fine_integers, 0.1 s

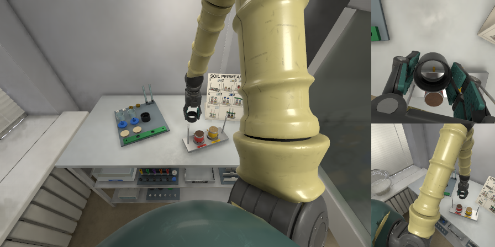R 583 -476 136, 1 0 -100, -56 -83 -1, 58. Head -39 45. Camera 114 -51 706, 55 -44 -71, -63 -78 0
58273,-47604,13566,-29951,9227,-178,5793,-6774,7917

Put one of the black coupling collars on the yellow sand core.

53195,-49932,13666,-30553,7133,18,4808,-6751,7915
